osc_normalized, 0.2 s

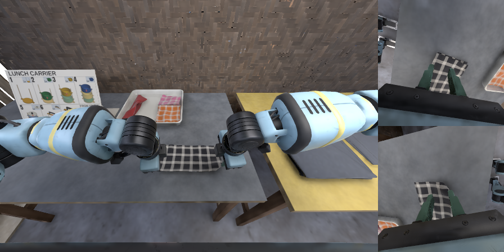R 438 -127 887, 23 -1 -97, -97 -12 -22, 33. L 428 117 887, 24 3 -97, 96 13 24, 33. Base. Head 0 46. Camera 197 0 1306, 70 0 -72, 0 -100 0

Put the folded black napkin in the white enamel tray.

[0.078, 0.027, 0.010, 0.008, 0.084, 0.177, 0.37, 0.003, -0.051, 0.006, -0.082, 0.052, 0.177, 0.40, 0.000, 0.000, 0.000, 0.000, 0.000]
